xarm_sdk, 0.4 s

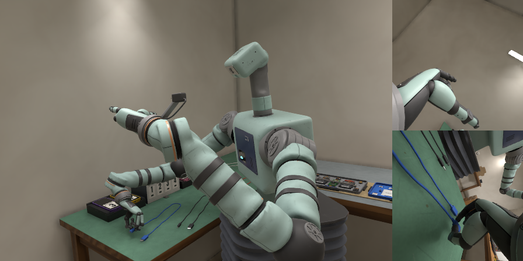R 497 -113 21, 15 31 -94, -75 65 10, 3, tips 14 27 90, 15 48 92, 5 37 57. L 453 216 496, -7 -100 5, -98 6 -21, 61, tips 13 11 103, 13 -89 104, 5 -37 63. Base. Camera 431 951 566, -17 -97 -17, -98 18 -5
right.set_servo_cartesian([497.3, -113.4, 21.5, 173.9, 19.5, -133.2])
right.set_gripper_position(33)
right.move_thumb(14.2, 26.7, 89.9)
right.move_index(15.5, 48.1, 91.5)
right.move_middle(5.4, 36.8, 56.8)
left.set_servo_cartesian([453.3, 216.0, 495.5, -76.2, -77.8, 162.4])
left.set_gripper_position(641)
left.move_thumb(12.7, 10.6, 103.2)
left.move_index(13.1, -88.8, 103.9)
left.move_middle(4.9, -36.8, 62.8)
base.move(0.0, 0.0, 0.0)

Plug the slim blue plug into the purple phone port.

right.set_servo_cartesian([502.2, -134.7, 54.8, 175.1, 18.8, -157.7])
right.set_gripper_position(0)
right.move_thumb(16.4, 42.1, 82.1)
right.move_index(18.5, 33.4, 82.8)
right.move_middle(5.4, 36.8, 54.0)
left.set_servo_cartesian([452.8, 215.6, 495.7, -76.4, -77.8, 162.6])
left.set_gripper_position(638)
left.move_thumb(12.7, 10.2, 103.3)
left.move_index(13.8, -89.0, 104.3)
left.move_middle(4.8, -36.2, 63.3)
